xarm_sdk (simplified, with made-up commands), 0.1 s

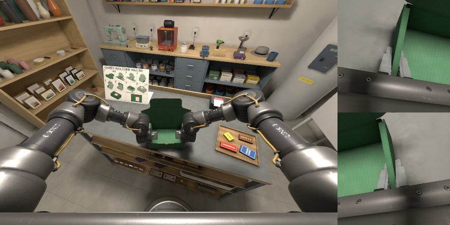R 547 -96 31, 53 0 -85, 2 -100 1, 9. L 542 124 28, 53 1 -85, 2 -100 0, 10. Base. Head 0 47. Camera 127 -1 703, 68 0 -73, 0 -100 0
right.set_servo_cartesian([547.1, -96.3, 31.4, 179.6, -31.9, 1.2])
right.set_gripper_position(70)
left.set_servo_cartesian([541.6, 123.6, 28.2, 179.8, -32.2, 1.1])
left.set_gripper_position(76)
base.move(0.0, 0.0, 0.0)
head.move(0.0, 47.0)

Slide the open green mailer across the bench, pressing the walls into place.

right.set_servo_cartesian([548.2, -94.7, 31.6, 180.0, -33.1, 1.7])
right.set_gripper_position(0)
left.set_servo_cartesian([541.8, 125.5, 10.8, 179.8, -32.7, 1.9])
left.set_gripper_position(53)
base.move(0.1, 0.0, 0.0)
